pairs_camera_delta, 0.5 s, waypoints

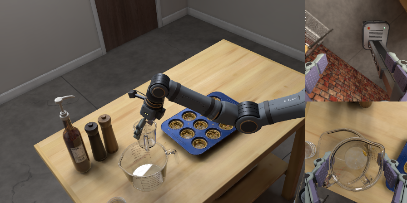R -33 105 1278, -25 69 68, 51 -50 70, 86. L 298 312 683, 11 76 64, 11 -65 75, 106. Camera 1117, -11 -76 -64

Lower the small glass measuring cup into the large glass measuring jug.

R: position x=-28 y=+36 z=-24 rotation rx=+7.1 ry=-8.7 rz=-5.3 grip=-10 | L: position x=+0 y=+0 z=-1 rotation rx=+0.1 ry=+0.0 rz=+0.0
